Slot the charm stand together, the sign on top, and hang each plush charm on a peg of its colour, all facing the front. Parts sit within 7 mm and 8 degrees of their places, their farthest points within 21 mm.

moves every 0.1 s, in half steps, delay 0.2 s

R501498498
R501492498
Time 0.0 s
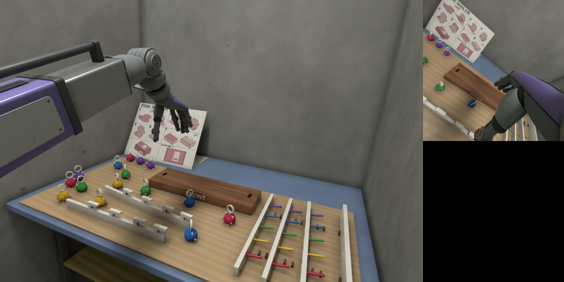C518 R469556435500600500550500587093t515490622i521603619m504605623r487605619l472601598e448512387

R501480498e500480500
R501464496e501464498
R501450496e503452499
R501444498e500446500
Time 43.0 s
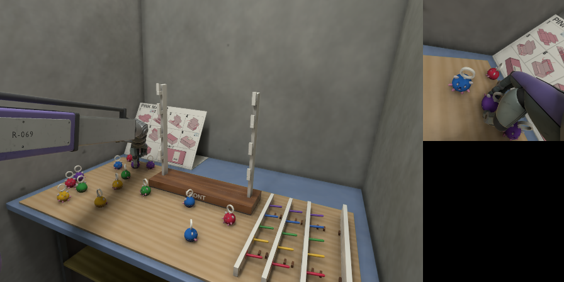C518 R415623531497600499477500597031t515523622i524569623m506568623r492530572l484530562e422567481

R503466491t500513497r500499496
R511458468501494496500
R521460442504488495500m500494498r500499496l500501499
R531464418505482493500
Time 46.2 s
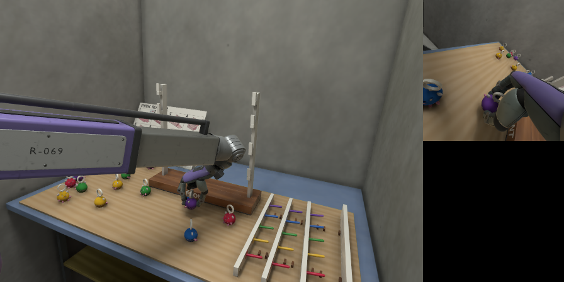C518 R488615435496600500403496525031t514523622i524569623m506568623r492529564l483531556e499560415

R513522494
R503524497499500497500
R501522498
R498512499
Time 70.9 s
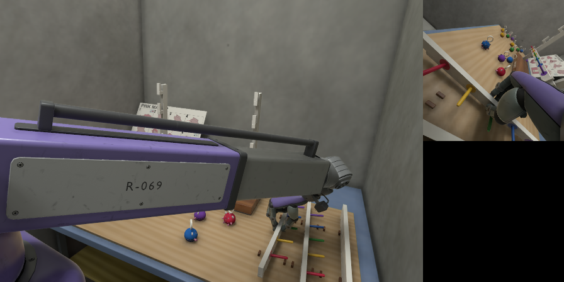C518 R554615410504600508410500544007t515537621i523559622m506559623r492529570l483530560e558560383

R438450537500538500500r500500497l500501499
R437454539503540499500
R435456541503540499500
R435458539502540501500t501514494r500501498
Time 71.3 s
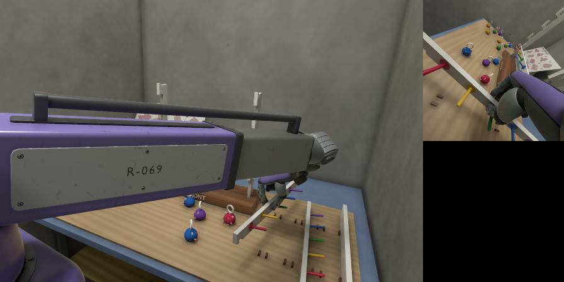C518 R544601416506600506421501561007t515537621i523559622m506559623r492528566l483530557e546547384

R438456537502538501500
R437454539503538499500
R435456539501540498500
R435456539501540498500
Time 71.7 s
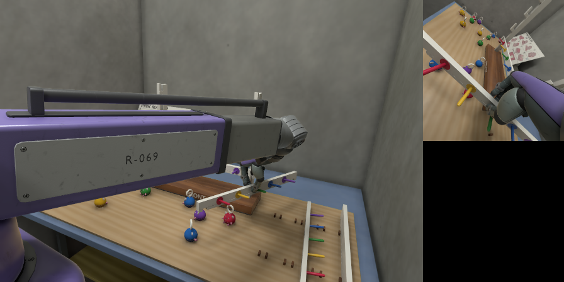C518 R531592424508600505442501581007t515537621i523559622m506559623r492529565l483531557e528539385

R438456537503538499500
R437456539503538499500
R437456539503538499500
R437456539502540501500
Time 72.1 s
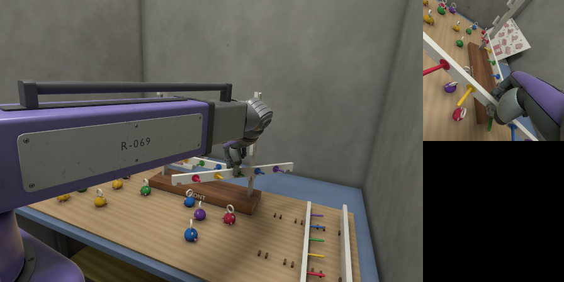C518 R518583433510599502467501595007t515537621i523559622m506559623r492529565l483531557e509532388

R437456539502540501500
R437456539501538498500
R438456537501538498500t500514495r500500498
R438456537502540501500
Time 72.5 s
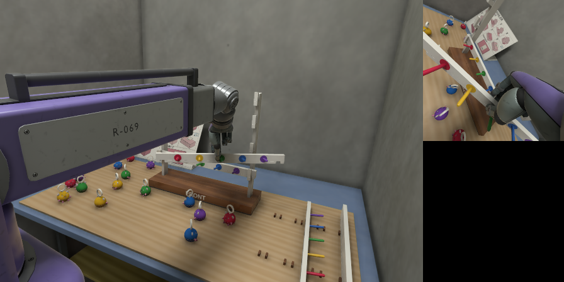C518 R505574442511599500496501600007t515537621i523559622m506559623r492529565l483531557e491524393

R440456538502540501500
R442458539501538498500
R452464540501532498500
R467470539502526501500
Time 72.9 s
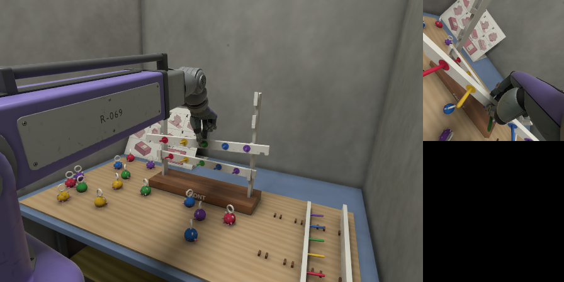C518 R490564452511599496528500596007t515537622i523559622m506559623r492529564l483531556e469515403

R489480538502516501500
R504492536
R513496534
R515498529
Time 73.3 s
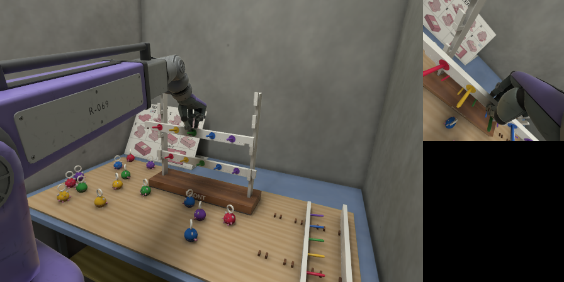C518 R484559459511599495543500591007t515537622i523559622m506559623r492529564l483531556e464512411

R509498516
hold
hold
hold
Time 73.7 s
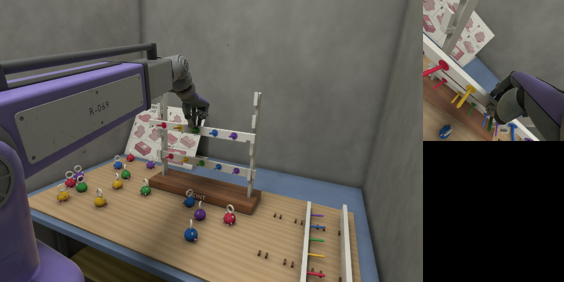C518 R487559466511599495543500590007t515537622i523559622m506559623r492529564l483531556e466512417

hold
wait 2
R503496497
hold
R501498496
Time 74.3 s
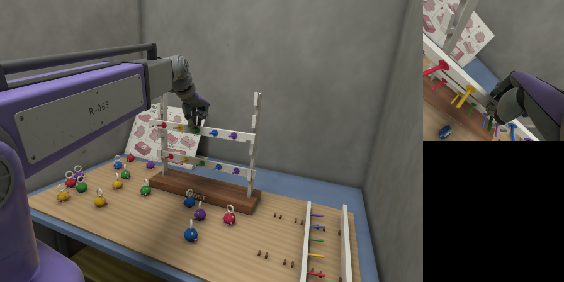C518 R487559466511599495543500591007t515537622i523559622m506559623r492529564l483531556e466512417

hold
hold
R508496507
R515496518501498503500
R519498526t500513495i499493498m500491495
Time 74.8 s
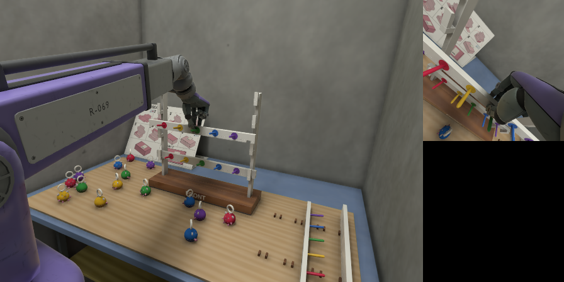C518 R487559466511599495543500591007t515537622i523559622m506559623r492529564l483531556e466512417

R520498528
R518500528502500501500
R513504524
R508514513
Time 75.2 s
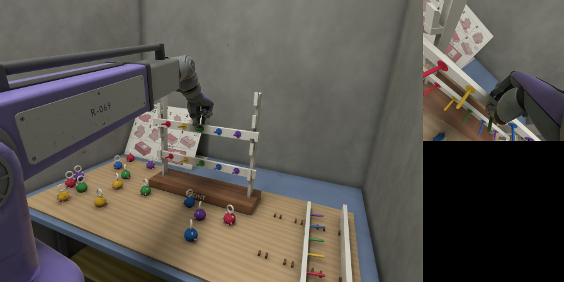C518 R490559472510599496542500591007t515537622i523559622m507558622r492529564l483531556e470512422

R503522503
R501528498
R501528498
R501522498
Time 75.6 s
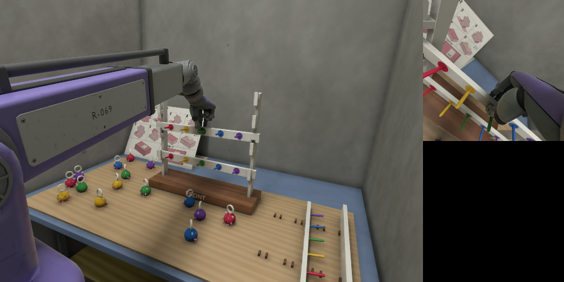C518 R492564475510599496542499591007t515536622i523559622m507558622r492529564l483531556e471515426

R501518496
R499516496
R499514496
hold
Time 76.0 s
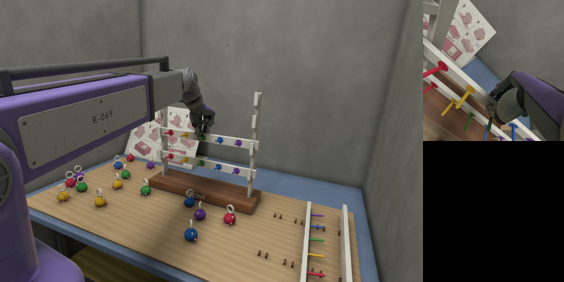C518 R492569475510599496542499591007t515536622i523559622m507558622r492529564l483531556e471520426

R501500496
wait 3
Rt500507498i499497499m499496498r500500499
Rt500501500i500501500m500501500r500500499
Rt500499500r499500500
Rr499500500
Rt500499500i500501500m500501500r500500499
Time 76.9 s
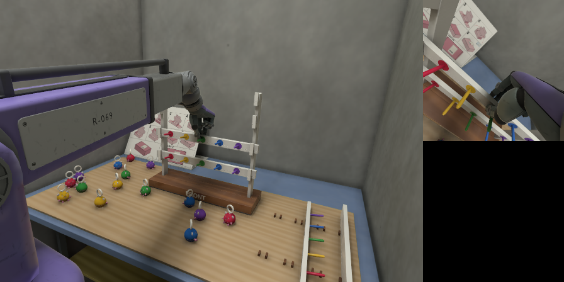C518 R492571474510599496542499591010t514535622i523560622m507560622r492529564l483531557e471521425

Rt500499500r500500499
Rt500495500i500505500m500505500r501500500
Rt500493499i500507500m500506500r500501505l499501504
Rt500495500i500506501r500501506l500500506
Rm499503501l500500510
R501488498i500500501r499502508l500501507
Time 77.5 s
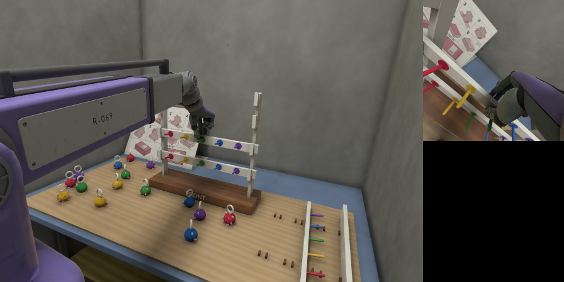C518 R492571474510599496542499591021t514530622i524566622m507565622r492529567l482532559e471521425

R498472499t501500500r499502507
R502456488500496500500r499500504l500501502
R509446467498490499500r500501502l500500502
R525454441497480497500r500500502l500500504
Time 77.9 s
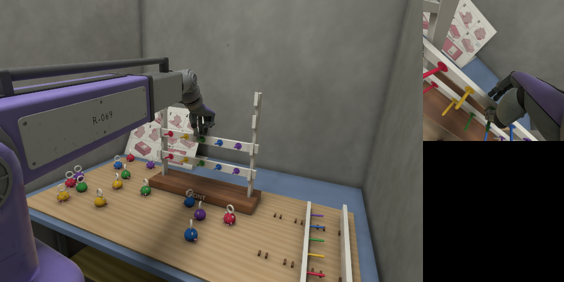C518 R492568475510599496542499591024t514528622i523567623m506567623r492531575l482532566e471519425

R540478417493468495500
R551498404493462495500r500500501l500500502
R555508405495462496500l500500501
R558512408495462496500
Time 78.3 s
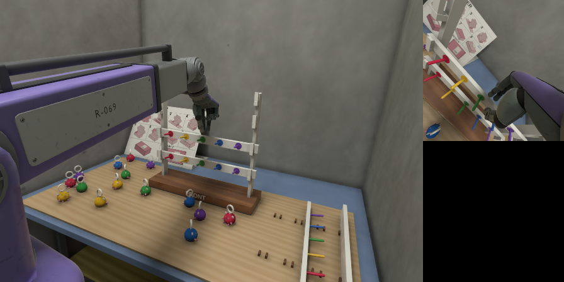C518 R496560464513599495528501596023t515528622i523567623m506567623r491531578l482532570e477512415

R558518412495462496500
R560524421496462499500
R564530427497462501500
R569540435497462501500
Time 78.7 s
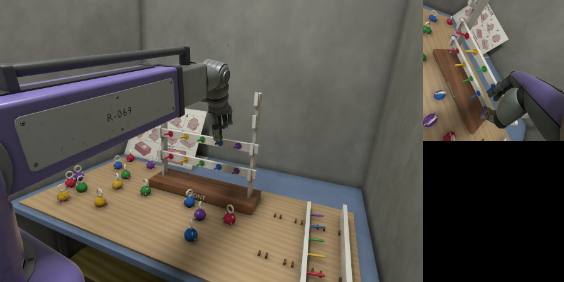C518 R508563444517598496500504600023t515528622i523567623m506567623r491531579l482532570e490514397

R572550445499460502500
R574556454501460504500
R577564462500462506500
R578566466500462506500
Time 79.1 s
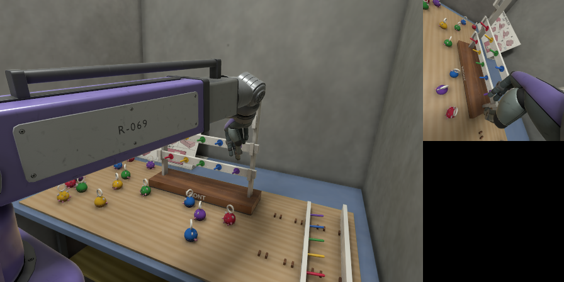C518 R522571431516599500472504596023t515528622i523567623m506567623r491531579l482532570e508521386

R578566464501462504500
R578560460501462504500
R577556457499462504500
R577554455499460504500
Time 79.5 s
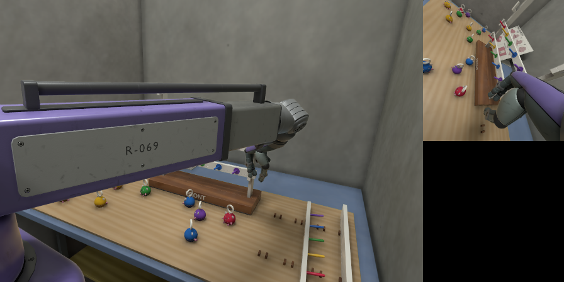C518 R538586423511599505446501584023t515528622i523567623m506567623r491531579l482532570e531533383

R576550453499460502500
R575548450497462501500
R574544448497462501500
R569544450497464501500
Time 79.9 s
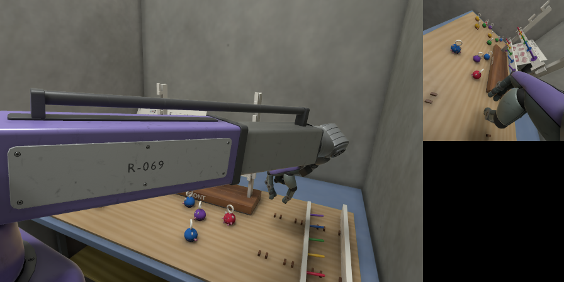C518 R556599413506599508422499563023t515528622i523567623m506567623r491531579l482532570e559546380

R563546454498468499500
R545546467498476499500
R523542483498488499500
R506530496
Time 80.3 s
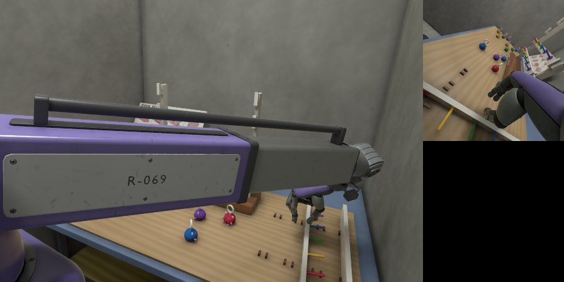C518 R569608404503600509410499543023t515528622i523567623m506567623r491531579l482532570e572553378

R498514499
hold
hold
hold
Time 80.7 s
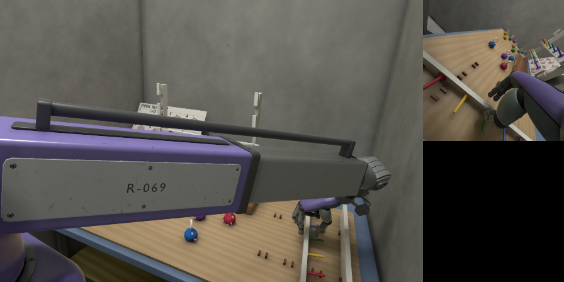C518 R572615402503600508408499538023t515528622i523567623m506567623r491531579l482532570e576559378

hold
hold
hold
R497498501
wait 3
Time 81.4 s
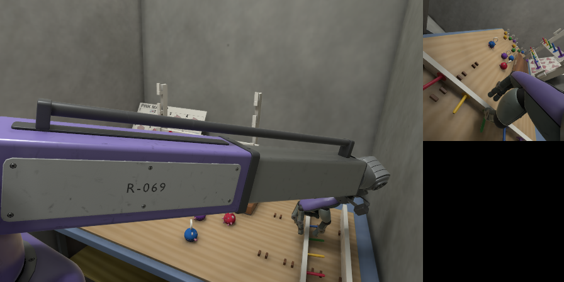C518 R572614402503600508408500539023t515528622i523567623m506567623r491531579l482532570e576559379

R499514502
R501530504
R500536506500498500500
R498532506t500501500i500496500m500498500
R499522502t500505500i500493499m500495500
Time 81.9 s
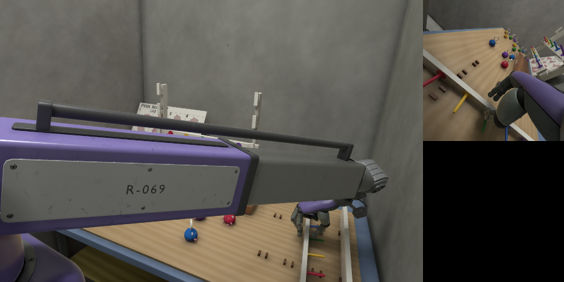C518 R572619403503600508408500539023t515528622i523567623m506567623r491531579l482532570e576564380

R500510500m500495500
Rt500504500i500495499m500495500
Rt500504500i500496499m500495500
Rt500504500i500496499m500495500
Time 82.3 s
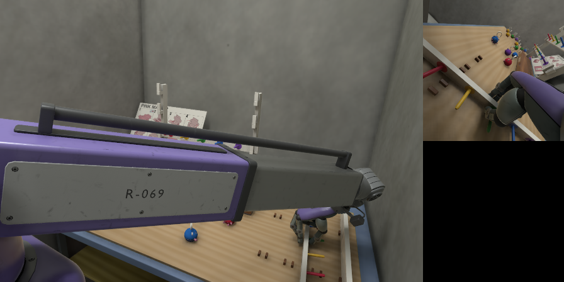C518 R572623403503600508407500538015t515532622i524561623m506563623r491531579l482532570e576567380

Rt500502500i500503501m500495500
Rt500499500i500505501m500494500
Rt500507497i499501500m500497498r500500498
Rt501514494i499496499m500494496r500499496l501500497
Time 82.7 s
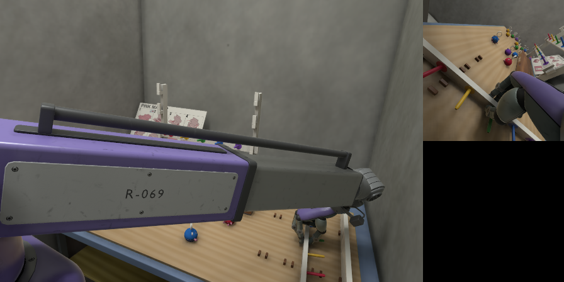C518 R572623404503600508407500538010t515534622i524560622m506558624r491531579l482532570e576567380

Rt502521492i499492498m499493495l502499496
Rt502517493m499490495r500499496
Rt501515494r500499496l502499496
Ri499493498m500489495r500499496l501499496
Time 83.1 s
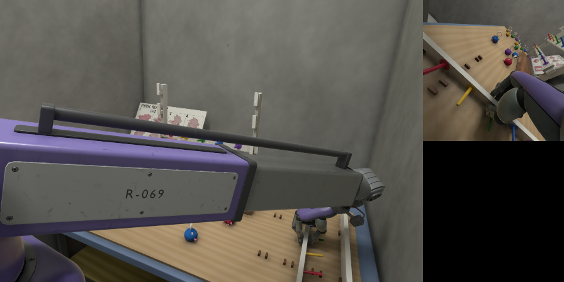C518 R572623404503600508407500538007t516537621i523560622m506558623r492530576l483532567e576567380

Rr500499496l501499496
Rr500499496l501499496
Rr500499496l501500497
Rr500499496
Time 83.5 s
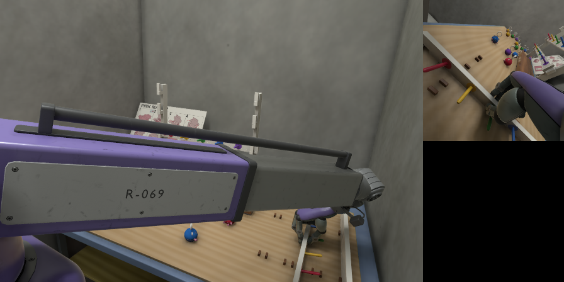C518 R572623404503600508407500538007t516537621i523559622m507558623r492529572l483530563e576567380

Rr500499496l500500498
R499496497
R499482497r500500496l500501499
R498462499
R495434502500502500500
